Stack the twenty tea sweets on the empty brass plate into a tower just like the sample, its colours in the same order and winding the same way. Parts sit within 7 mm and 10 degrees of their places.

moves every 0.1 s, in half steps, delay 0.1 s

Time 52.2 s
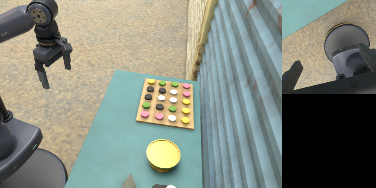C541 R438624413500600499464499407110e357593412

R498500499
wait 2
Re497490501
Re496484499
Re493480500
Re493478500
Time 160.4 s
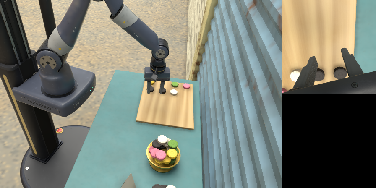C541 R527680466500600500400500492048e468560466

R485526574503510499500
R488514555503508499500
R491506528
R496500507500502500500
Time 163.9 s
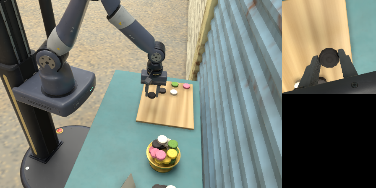C541 R524678455500600501400500505037e465558460

R498476394498506499500
R499478392
R500480393499504502500
R500482393499504502500
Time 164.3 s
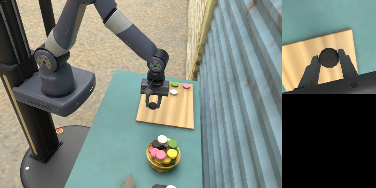C541 R524673431501600501400500508037e463558450

R498484394500504500500
R498486394498506499500
R499488395498506499500
R499492395
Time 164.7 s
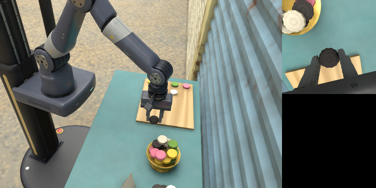C541 R524670405500600500401500513037e463562437

R500494400500504500500
R499498421
R499500442498504499500
R499500468
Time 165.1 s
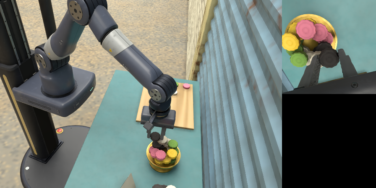C541 R525669387500600501401500515037e465567429

R498500492
hold
hold
hold
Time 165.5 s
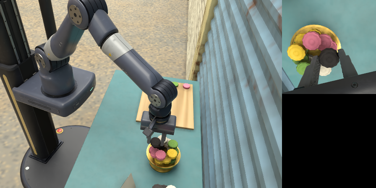C541 R525669382500600500401500516037e465568427

hold
R498498503
hold
R499498502
hold
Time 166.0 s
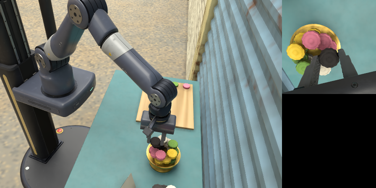C541 R525669383500600500401500516037e465568427

hold
R498512499
R498524499
R498526499
R497520501
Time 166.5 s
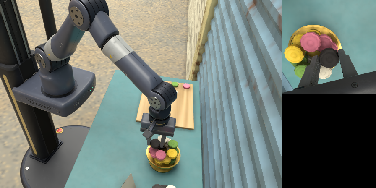C541 R525673383500600500401500516037e466569426

R497512501
R497504501500500500507
hold
hold
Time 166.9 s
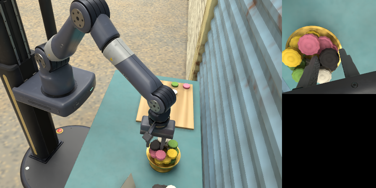C541 R525675383500600500401500516043e467570425

hold
R500494500500500500504
R499476502
R498454506
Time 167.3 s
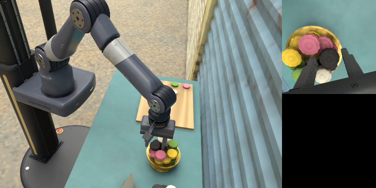C541 R525673383500600500401500516048e466570426

R499434521500498500500
R498422537500496500500
R499432561
R498450584500496500500
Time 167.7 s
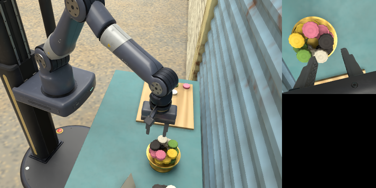C541 R525660388500600500401500515048e462564431

R499476597
R500496600500498500500
R499510604502496501500
R500518600502496501500
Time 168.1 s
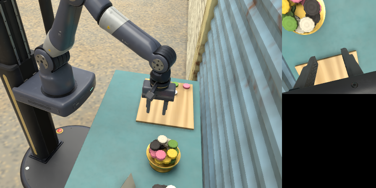C541 R525656410500600499401500512048e458557442

R500524600500496500500
R499528597
R498532599500498500500
R499534597503496499500
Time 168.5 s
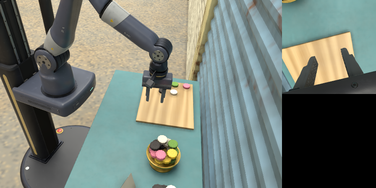C541 R525662432500600499400500510048e457555451

R499536597503496499500
R499536593500496500500
R498538594500496500500
R498538594
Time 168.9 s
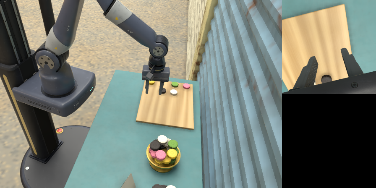C541 R525671456500600499400500506048e461556461

R499538593503498499500
R501538594501496498500
R500538595500496500500
R498534594502496501500
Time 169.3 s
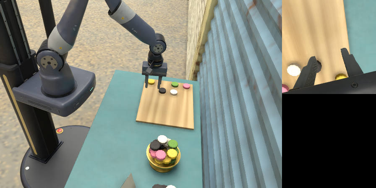C541 R525680477500600499400500504048e467559471

R501530591
R501528587501496498500
R499520571
R498510554
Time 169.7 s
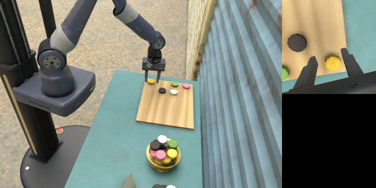C541 R526686495500600499400500501048e470563479

R498502529502498501500
R497500508
hold
hold
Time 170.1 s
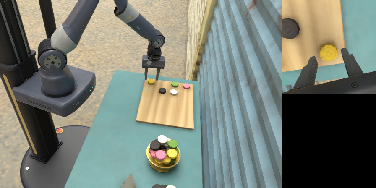C541 R525687500499600500400499501048e471564483

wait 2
R499498497
R498498496
R498498496
hold
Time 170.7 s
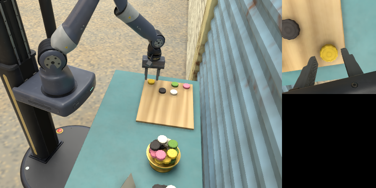C541 R525687500499600500400499501048e471564482

hold
hold
R498516499
R500532500501500498495
R500526500
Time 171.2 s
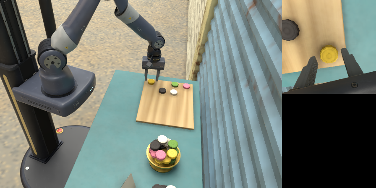C541 R526689500500600500400500501046e472565483

R498510499
R497502498
hold
hold
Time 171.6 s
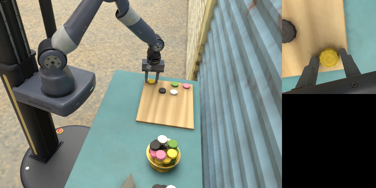C541 R526692500500600500400500501043e474567483

R498498499500500500491
hold
hold
hold
R499496497
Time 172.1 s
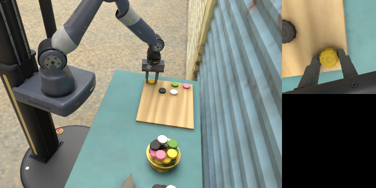C541 R526692500500600500400500501037e474567483

R500484486
R502468468
R505460441
R509462420500502500500
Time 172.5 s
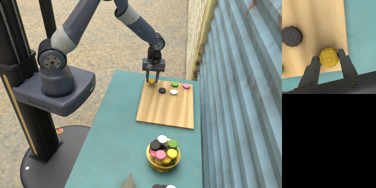C541 R526687495500600500400500501037e472565481

R511464409500504500500
R513464403498504499500
R510468399498504499500
R512470398500504500500
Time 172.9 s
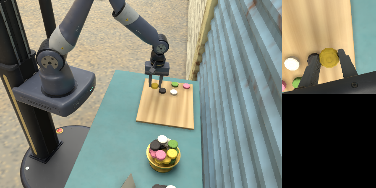C541 R529680475500600500400500503037e469561471

R512474398500504500500
R513476399500504500500
R513476396498504499500
R510478399497504501500
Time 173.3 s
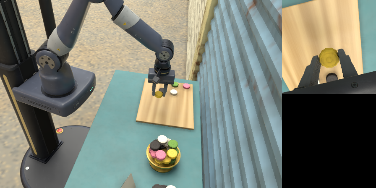C541 R532674452500600501400500506037e467560460

R512478398499504502500
R513478396500504500500
R513480396498504499500
R513482399498504499500
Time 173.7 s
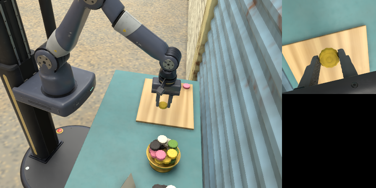C541 R535669429500600501400500509037e468561450

R514484397500504500500
R514486394500504500500
R513488396
R512488398498504499500
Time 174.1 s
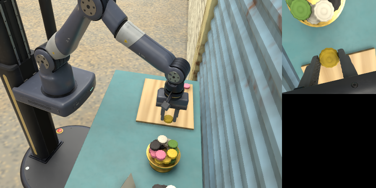C541 R538667406500600501401500512037e470566439

R512492401
R511496407500504500500
R509498424500504500500
R505500441
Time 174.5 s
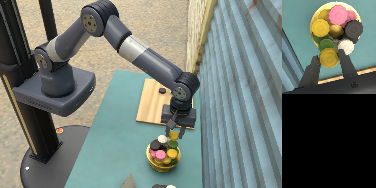C541 R542665384500600501401500516037e474577426

R501500469498502499500
hold
hold
R500498500
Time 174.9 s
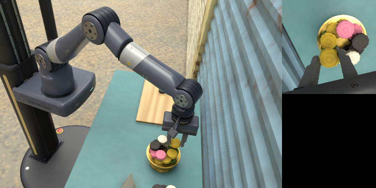C541 R542666380500600500401500516037e475579424

R500498500
R499506502
R499518502
R500524500
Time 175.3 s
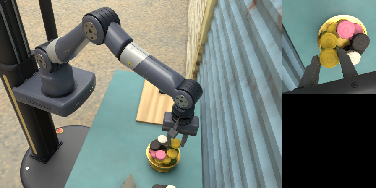C541 R542667380500600500401500516037e475579424

R500522500
R499516502
hold
R497502501500500500507
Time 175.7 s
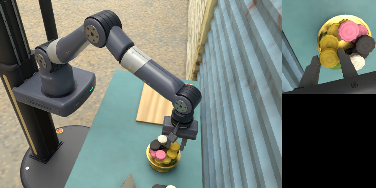C541 R542671380500600500401500516037e476581423

hold
hold
hold
R499486504500500500504
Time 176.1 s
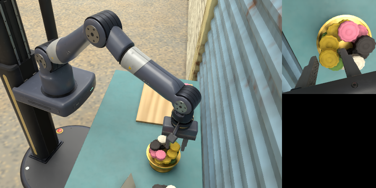C541 R542672380500600500401500516044e476581423

R498468513
R497462534500496500500
R495468563500492500500
R497480586500488500500
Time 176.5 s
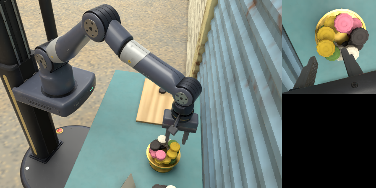C541 R542665387500600500401500513048e474575428

R496496598500486500500
R495510599500488500500
R496516598500488500500
R495520599500486500500
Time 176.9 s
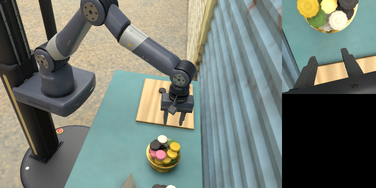C541 R542666406500600500400500505048e472569437

R495522599500486500500
R495524599502488501500
R496526598502488501500
R495528597501486498500
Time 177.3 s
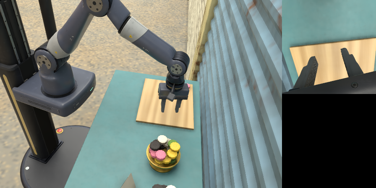C541 R541672431499600500400499494048e473565449

R495528597501486498500
R495528597500488500500
R497528593500488500500
R497530596502488501500
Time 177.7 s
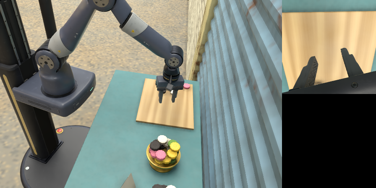C541 R540678449500600499401500485048e474565456

R496528595502488501500
R496526595501486498500
R495522592501486498500
R494518582500488500500
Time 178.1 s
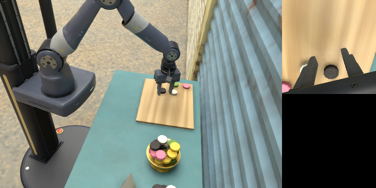C541 R540685473500600499404500474048e477568469

R497512563500490500500
R497506541503492499500
hold
R499498502
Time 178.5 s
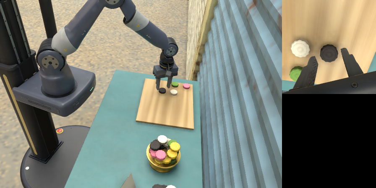C541 R540687483500600500405500468048e478569474

R498498499500500500500
hold
hold
R498516496
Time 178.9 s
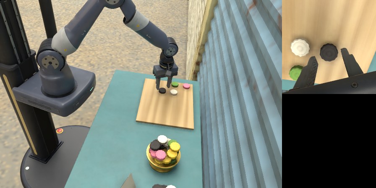C541 R540687483500600500405500468048e478569474

R498530496500500500495
R498526499
R498510499
R498502499
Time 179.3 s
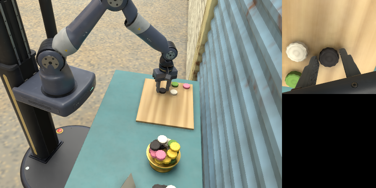C541 R540692483500600500405500468043e481572474

hold
R498498499500500500492
hold
R497496498501500498497
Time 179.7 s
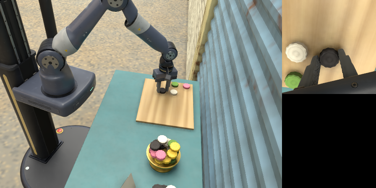C541 R540692483500600500405500468036e481572474

R496480488
R496464473
R492454450500498500500
R486452429500496500500
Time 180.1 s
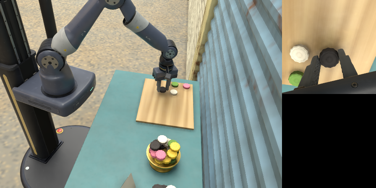C541 R539686477500600500405500468036e477568470

R486456415500494500500
R486460405500494500500
R485466402500494500500
R485470402
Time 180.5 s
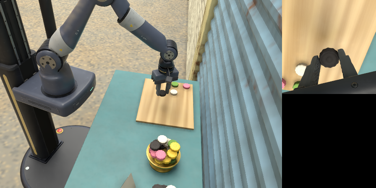C541 R536678459501600500407501464036e472563463

R485472402499496502500
R484474399499494502500
R484476399498494499500
R484478399498494499500
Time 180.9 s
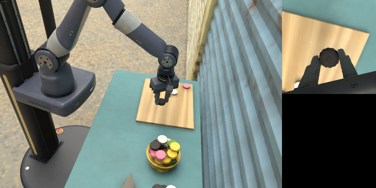C541 R533672437500600500408500460036e468561453

R484478399
R484480399500496500500
R486484400500494500500
R484486399500494500500
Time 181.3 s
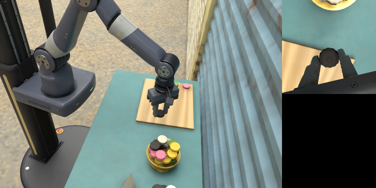C541 R530668415500600501410500457036e465561444

R484488399498496499500
R485490398498496499500
R486492400499494502500
R486496405499494502500
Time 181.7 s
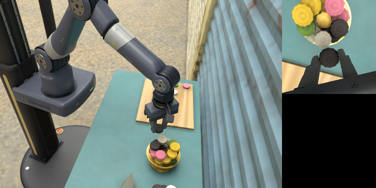C541 R527665392500600500412500453036e464564434

R489498426498496499500
R492500447498496499500
R494500472
R495500492
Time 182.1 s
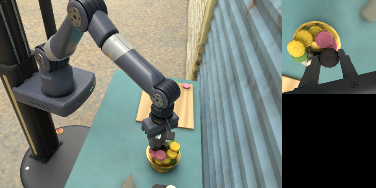C541 R526665377500600500413500450036e465569425

hold
hold
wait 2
R501498503
R499498504
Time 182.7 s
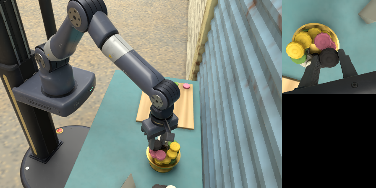C541 R525666377500600500413500450036e465569425

hold
hold
hold
R498512499
R499526497
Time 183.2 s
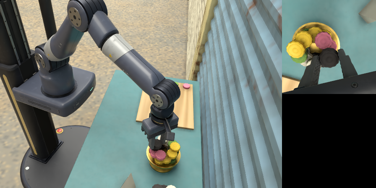C541 R525666377500600500413500450036e465569425

R498526499
R497518501
R497510501
R498504499500500500507
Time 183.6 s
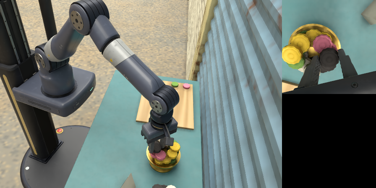C541 R525671377500600500413500450036e466571424

hold
hold
R499498502
R499496502501500498505
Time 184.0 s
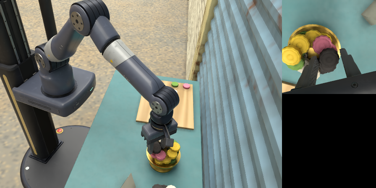C541 R525671377500600500413500450043e467572423

R499476504
R501456510
R506440530
R511436553500498500500
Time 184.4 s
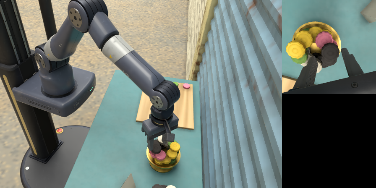C541 R526663380501600500413501450048e465568427

R516452577
R521474592500498500500
R526494600500496500500
R526508600
